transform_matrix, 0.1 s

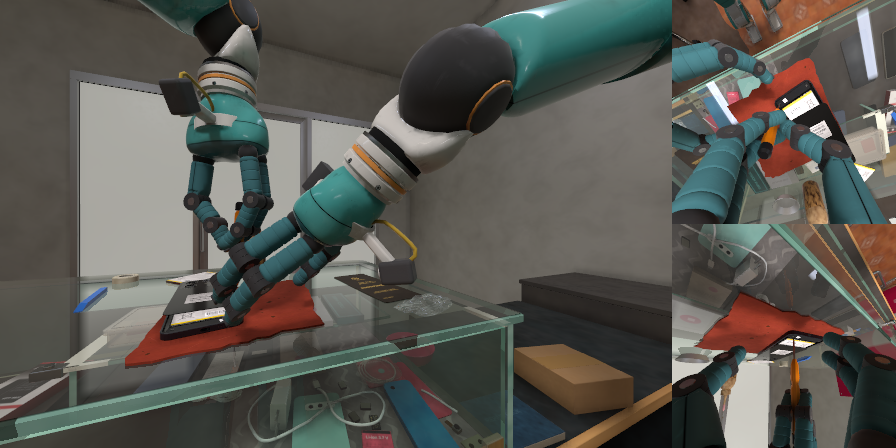R 439 -64 47, 56 46 -69, -64 77 0, 85, tips 0 -51 145, 12 51 147, -12 51 147. L 470 -18 100, -1 0 -100, 49 87 0, 0, tips 0 4 145, 12 -6 147, -12 -4 146. Base. Head -22 0. Camera 191 -34 113, 92 -38 0, -38 -92 0
right matrix: -0.534 -0.638 0.556 0.439 -0.441 0.770 0.460 -0.064 -0.721 0.000 -0.693 0.047; gripper: 0.085; thumb: 0.000 -0.051 0.145; index: 0.012 0.051 0.147; middle: -0.012 0.051 0.147
left matrix: -0.870 0.493 -0.006 0.470 0.493 0.870 0.004 -0.018 0.007 0.000 -1.000 0.100; gripper: 0.000; thumb: 0.000 0.004 0.145; index: 0.012 -0.006 0.147; middle: -0.012 -0.004 0.146
base: 0.000 0.000 0.000
head: -0.391 0.001

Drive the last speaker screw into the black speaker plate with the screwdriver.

right thumb: 0.000 -0.052 0.146
left matrix: -0.870 0.493 -0.007 0.471 0.493 0.870 0.004 -0.020 0.008 0.000 -1.000 0.097; thumb: 0.000 0.002 0.144; index: 0.012 -0.003 0.146
